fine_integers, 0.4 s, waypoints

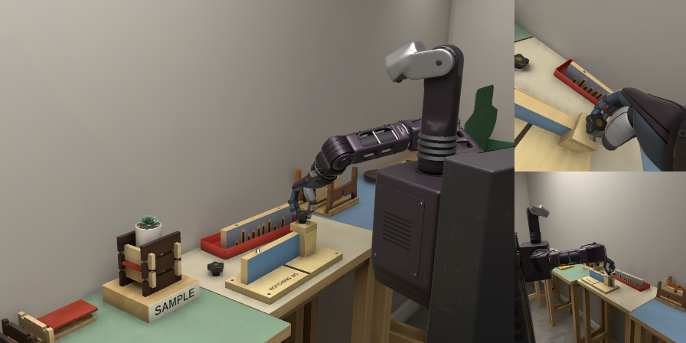R 502 -56 124, 0 1 -100, 99 13 0, 20, tips 8 23 103, 24 54 104, 4 58 104, -9 36 47, -18 36 43. Base. Camera -636 802 641, 81 -51 -28, -53 -85 1
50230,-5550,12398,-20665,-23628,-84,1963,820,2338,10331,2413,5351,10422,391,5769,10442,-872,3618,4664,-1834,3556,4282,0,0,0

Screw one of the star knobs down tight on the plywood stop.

50260,-5662,12342,-20063,-24221,-16,586,1338,3516,10039,2115,4746,10220,368,5032,10233,-884,3642,4632,-1774,3471,4353,14,5,-2
